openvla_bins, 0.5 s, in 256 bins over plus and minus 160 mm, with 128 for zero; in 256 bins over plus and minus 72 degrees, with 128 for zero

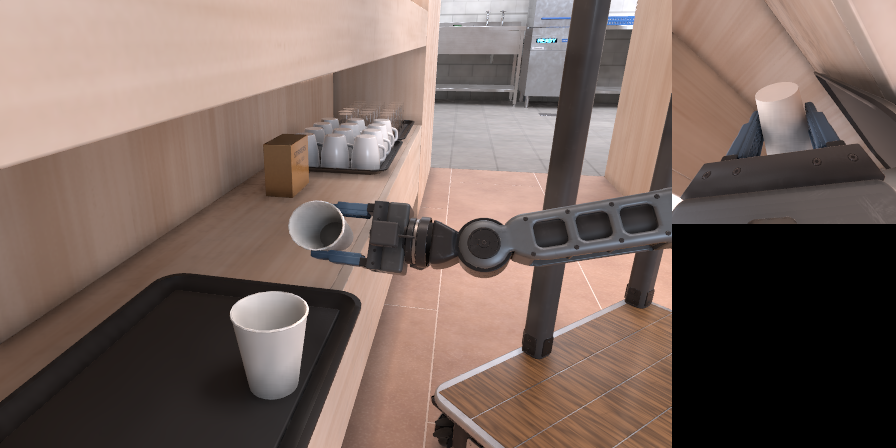R -16 11 725, -95 -10 29, -15 98 -15, 58. Camera 370, -1 -94 -35

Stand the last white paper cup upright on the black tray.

115 158 73 52 117 148 152
